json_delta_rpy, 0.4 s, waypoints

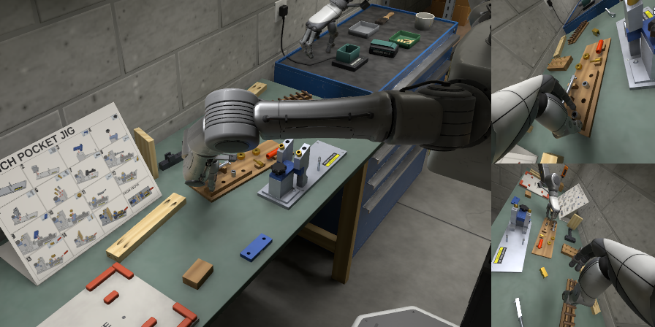R 608 -324 1122, 0 -1 -100, 57 82 0, 51, tips 13 17 134, 25 85 136, 7 85 135, -11 44 71. L 670 190 895, 0 0 -100, -50 87 0, 14, tips 15 -30 134, 17 -72 135, 7 -47 81, -11 -44 71. Base. Camera -49 1101 1806, 45 -67 -59, -83 -55 0

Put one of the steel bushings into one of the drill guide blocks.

{"right": {"position": {"x": 0.0, "y": 0.8, "z": 0.3}, "rotation": {"roll": 0.3, "pitch": 0.3, "yaw": -0.5}, "grip": 0.49, "thumb": {"thumb_x": -0.1, "thumb_y": -0.7, "thumb_z": -0.1}, "index": {"index_x": 0.0, "index_y": -0.1, "index_z": 0.0}, "middle": {"middle_x": 0.1, "middle_y": 0.4, "middle_z": 0.0}, "ring": {"ring_x": 0.0, "ring_y": 0.0, "ring_z": 0.1}}, "left": {"position": {"x": 0.3, "y": 0.1, "z": 0.0}, "grip": 0.05, "thumb": {"thumb_x": 0.9, "thumb_y": -5.7, "thumb_z": 0.0}, "index": {"index_x": 0.1, "index_y": 7.1, "index_z": 0.1}, "middle": {"middle_x": -0.1, "middle_y": -0.1, "middle_z": 0.2}, "ring": {"ring_x": 0.0, "ring_y": 0.1, "ring_z": -0.6}}, "base": {"forward": 0.1, "left": 0.1, "turn_left": 0.0}}
